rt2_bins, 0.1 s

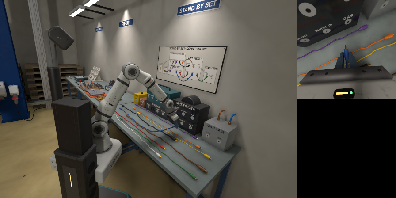R 384 -494 83, 24 -40 -88, -84 -54 2, 15. Base. Camera -637 -457 616, 93 19 -31, 23 -97 7

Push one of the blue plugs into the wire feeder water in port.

0 139 127 124 128 128 142 254 128 128 128
